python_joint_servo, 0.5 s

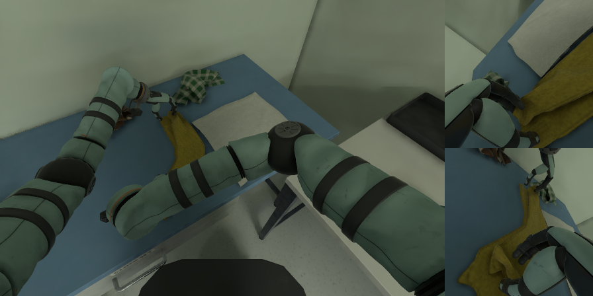R joints 84 -4 -91 90 81 -120 162, 343 154 837, 0 0 -100, 99 -10 0, 32, tips 13 17 104, 18 62 105, 4 62 105. L joints 55 22 -6 52 77 -85 -24, 646 201 839, 1 0 -100, -61 79 0, 35, tips 13 -15 104, 18 -63 105, 4 -64 105. Torso joints 250. Base. Head 0 48. Camera 133 2 1365, 57 0 -82, 0 -100 0
right.servo_j([1.473, -0.062, -1.584, 1.579, 1.412, -2.093, 2.820])
right.gripper.move(0.032)
right.move_thumb(0.013, 0.017, 0.104)
right.move_index(0.018, 0.062, 0.105)
right.move_middle(0.004, 0.062, 0.105)
left.servo_j([0.952, 0.386, -0.112, 0.904, 1.342, -1.486, -0.415])
left.gripper.move(0.035)
left.move_thumb(0.013, -0.015, 0.104)
left.move_index(0.018, -0.063, 0.105)
left.move_middle(0.004, -0.064, 0.105)
torso.move(0.250)
base.move(0.000, 0.000, 0.000)
head.move(0.000, 0.839)

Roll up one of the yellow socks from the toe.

right.servo_j([1.500, 0.135, -1.558, 1.839, 1.263, -1.981, 2.567])
left.servo_j([0.824, 0.429, -0.125, 1.265, 1.315, -1.600, -0.058])
left.move_thumb(0.013, -0.015, 0.105)
left.move_middle(0.004, -0.063, 0.105)
